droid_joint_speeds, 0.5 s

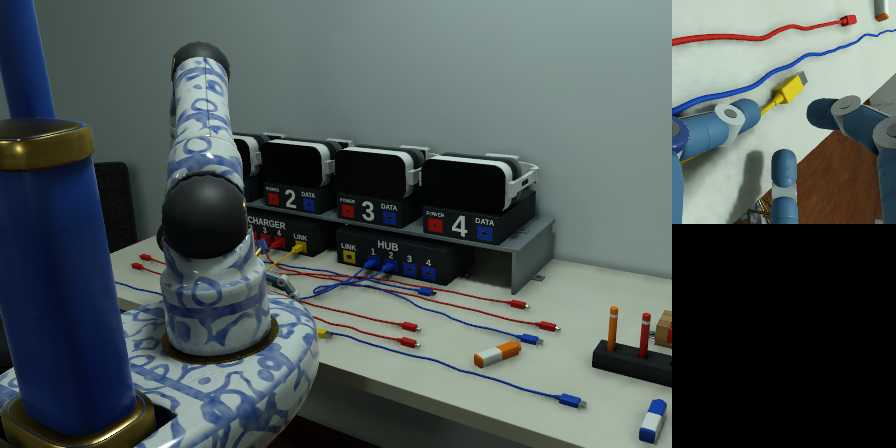R joints -42 57 16 116 120 -72 59, 341 128 41, 28 -77 -57, -71 -57 42, 35, tips 0 -25 146, 22 13 147, -22 13 147. Torso joints 574. Base. Camera -518 -651 612, 75 57 -33, 59 -81 -6

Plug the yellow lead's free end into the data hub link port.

[0.11, -0.04, -0.08, 0.17, -0.13, 0.15, 0.05, 0.75, 0.000, 0.000, 0.000, 0.000, 0.000, 0.000, 0.000, 0.000, 0.000, 0.000, 0.000, 0.000, 0.000]
